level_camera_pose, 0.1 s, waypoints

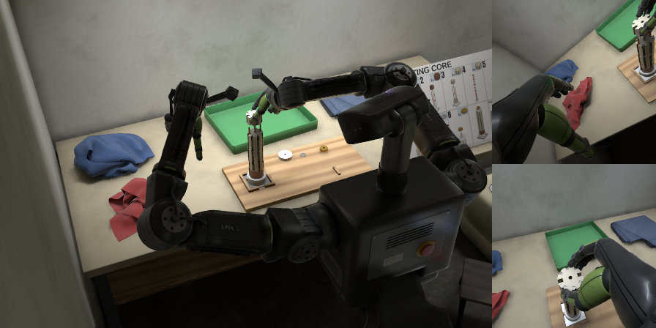R -11 913 1402, -57 80 17, 26 -3 97, 38, tips 15 19 124, 24 73 125, 6 73 125, -10 43 56, -22 41 51. L -171 853 1185, 0 100 0, 37 0 -93, 96, tips 15 12 123, 21 -106 124, 4 -106 125, -13 -107 122, -28 -104 102. Base. Camera 1180, -3 62 79, 100 4 0
R497728600443580517526497597038t500500500i500500500m500500500r500500500l500500500 L457713546500600500537500407096t500500500i500500500m500500500r500500500l500500500 B500500500

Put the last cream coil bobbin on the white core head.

R497730601443580517526497597024t504533489i498483496m500482494 B500501500
